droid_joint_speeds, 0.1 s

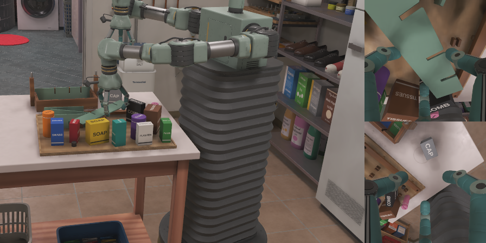R joints 93 57 -69 118 -132 141 9, 409 -291 1138, 0 0 -100, -100 -1 0, 61, tips 0 -38 146, 34 19 147, -34 19 147. L joints 86 -3 -94 52 -117 104 -51, 566 -56 968, -10 -3 -99, 27 -96 1, 77, tips 0 43 147, 41 -25 147, -41 -25 147. Torso joints 432. Base. Camera 1405 1550 1648, -55 -75 -37, -82 57 8

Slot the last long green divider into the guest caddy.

[-0.01, 0.00, 0.00, 0.00, 0.00, -0.01, 0.00, 0.57, 0.000, 0.000, 0.000, 0.000, 0.000, 0.000, 0.000, 0.000, 0.000, 0.18, 0.47, 0.19, 0.98, -0.14, 0.30, 0.39, 0.56, 0.000, 0.000, 0.000, 0.000, 0.000, 0.000, 0.000, 0.000, 0.000, 0.004, 0.000, 0.000, 0.00]
